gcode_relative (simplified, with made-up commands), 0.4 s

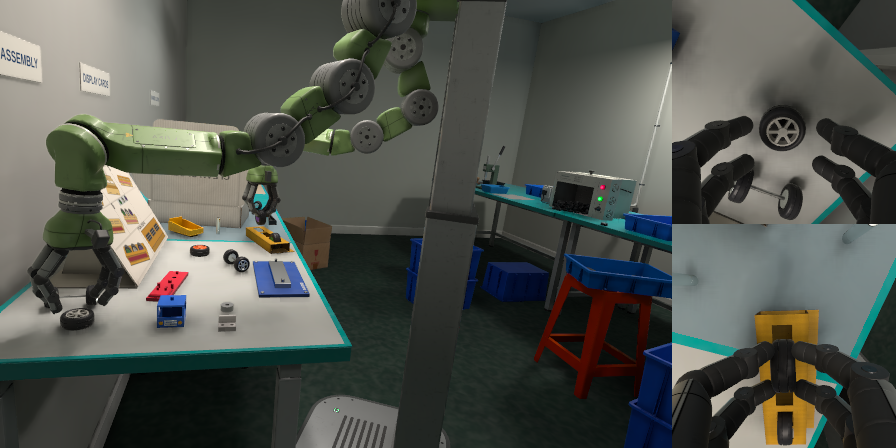R 452 -117 888, 0 0 -100, -68 -73 0, 13, tips 19 -15 145, 18 14 145, -18 16 145, -18 -15 146. L 468 549 849, 6 5 -100, 43 90 7, 52, tips 18 34 146, 18 -34 147, -18 -34 147, -18 34 147. Base. Camera -93 1065 1159, 24 -95 -22, -96 -26 9

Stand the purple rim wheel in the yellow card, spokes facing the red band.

T1 G91 G1 X1.1 Y0.9 Z-4.7 A0.0 B0.0 C0.0 S0.0
T1 M100 (index) 0.0 1.0 0.0
T1 M100 (middle) 0.0 1.0 0.0
T1 M100 (ring) 0.0 -1.0 0.1
T2 G91 G1 X-0.2 Y0.5 Z-10.3 A0.0 B0.0 C0.0 S39.9
T2 M100 (thumb) 0.0 -6.2 -1.0
T2 M100 (index) 0.0 9.3 -2.0
T2 M100 (middle) 0.0 8.6 -2.2
T2 M100 (ring) 0.0 -8.9 -2.2
